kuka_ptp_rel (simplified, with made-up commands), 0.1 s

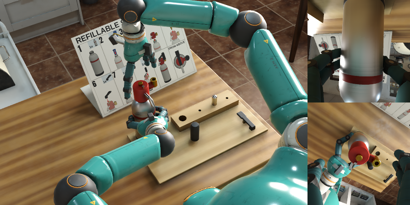R joints 113 60 -79 76 -74 100 -64, 543 -227 1119, 1 -2 -100, 25 -97 2, 126, tips 0 -74 146, 12 72 147, -12 73 147. L joints 101 13 -92 87 18 -56 7, 537 -232 959, 74 -51 -44, 56 83 -1, 64, tips 0 46 145, 12 -35 146, -12 -35 146. Torso joints 469. Base. Camera -118 390 1916, 50 -50 -71, -75 -66 -6

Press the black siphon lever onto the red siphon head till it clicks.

R: PTP_REL {A1 0.77, A2 0.57, A3 -0.11, A4 0.02, A5 0.52, A6 0.76, A7 5.36}
R: GRIP(106.6)
L: GRIP(49.1)
